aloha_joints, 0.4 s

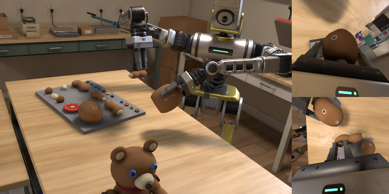R joints 121 59 -100 89 -68 89 -33, 487 -292 249, 21 24 -95, 89 -44 9, 19. L joints 99 8 -100 81 -94 32 144, 529 -168 152, 36 -70 -61, 75 -17 64, 98. Torso joints 357. Base. Camera 1607 17 625, -89 -22 -40, -28 96 8
[1.726, 0.139, -1.747, 1.415, -1.633, 0.551, 2.509, 0.89, 2.120, 1.025, -1.750, 1.549, -1.195, 1.556, -0.569, 0.18, 0.357, 0.000, 0.000, 0.000]

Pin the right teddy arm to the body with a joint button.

[1.726, 0.140, -1.748, 1.417, -1.636, 0.548, 2.512, 0.80, 2.110, 0.926, -1.682, 1.578, -1.157, 1.487, -0.892, 0.00, 0.358, 0.000, 0.000, 0.000]
